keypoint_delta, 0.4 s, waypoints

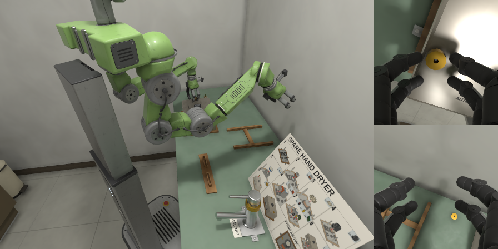R 415 489 837, 62 71 33, 47 0 -88, 54, tips 18 -35 147, 18 35 146, -18 35 146, -18 -35 147. L -8 678 1271, 0 100 0, 45 0 -89, 34, tips 18 25 147, 18 -25 147, -18 -25 146, -18 25 146. Base. Camera 807, -5 58 82, 100 8 0

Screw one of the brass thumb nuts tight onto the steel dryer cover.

R500500500t500499500i500501500m500501500r500500500 L506505493516500520483500480i500500500m500500500r500501500 B500500500
